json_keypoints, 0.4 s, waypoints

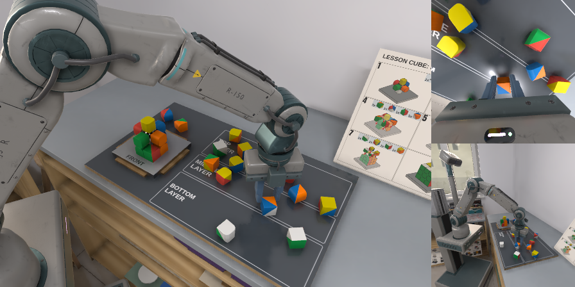R 610 -46 822, 1 0 -100, 94 -33 1, 29. Camera 325 -405 1351, 31 70 -65, 92 -40 1
{"arm": {"points": [608.6, -45.4, 941.6, 586.6, -38.0, 821.4, 632.4, -53.9, 821.9]}}

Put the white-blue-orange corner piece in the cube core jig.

{"arm": {"points": [603.3, -27.5, 1009.6, 596.2, -21.0, 889.6, 611.6, -33.8, 889.6]}}
